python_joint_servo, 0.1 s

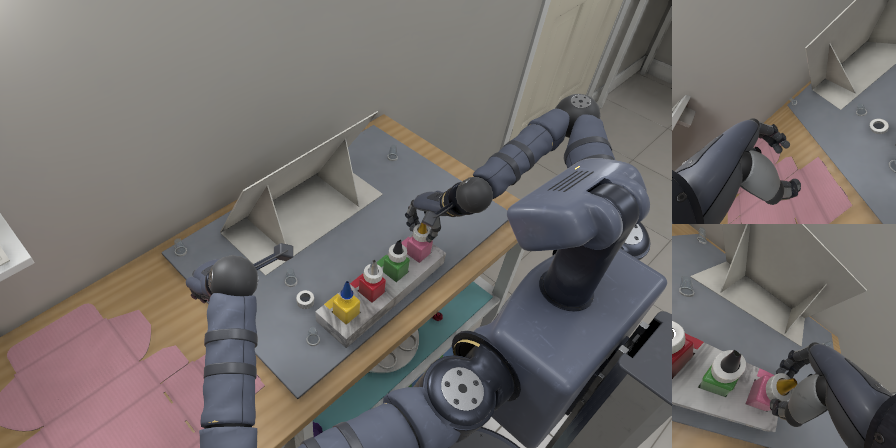R joints 103 48 -106 138 53 -84 101, 431 -148 990, 0 1 -100, 99 -11 0, 33, tips 14 22 124, 25 69 125, 6 71 125, -10 42 57, -22 42 51. L joints 101 80 -81 117 81 -75 33, 493 348 1113, 1 0 -100, -100 10 -1, 48, tips 15 -15 125, 24 -78 126, 6 -78 125, -10 -41 66, -21 -39 59. Torso joints 697. Base. Camera -85 600 1985, 50 -45 -74, -67 -74 1
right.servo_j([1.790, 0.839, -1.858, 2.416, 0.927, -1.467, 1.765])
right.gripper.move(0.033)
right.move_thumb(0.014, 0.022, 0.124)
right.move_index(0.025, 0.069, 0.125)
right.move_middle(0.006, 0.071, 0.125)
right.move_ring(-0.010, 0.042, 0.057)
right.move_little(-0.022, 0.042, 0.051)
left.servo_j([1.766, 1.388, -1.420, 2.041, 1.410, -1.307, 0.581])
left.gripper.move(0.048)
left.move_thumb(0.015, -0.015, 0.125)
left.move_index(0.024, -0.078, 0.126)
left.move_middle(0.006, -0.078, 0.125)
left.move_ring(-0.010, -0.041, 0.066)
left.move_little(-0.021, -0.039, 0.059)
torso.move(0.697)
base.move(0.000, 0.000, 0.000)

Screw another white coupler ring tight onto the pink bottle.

right.servo_j([1.772, 0.648, -1.831, 2.324, 1.086, -1.761, 2.228])
right.gripper.move(0.018)
right.move_thumb(0.018, 0.049, 0.116)
right.move_index(0.022, 0.055, 0.121)
right.move_middle(0.006, 0.058, 0.120)
right.move_ring(-0.011, 0.043, 0.056)
right.move_little(-0.022, 0.042, 0.050)
left.servo_j([1.764, 1.389, -1.421, 2.043, 1.409, -1.305, 0.582])
left.gripper.move(0.047)
left.move_middle(0.006, -0.079, 0.126)
torso.move(0.699)
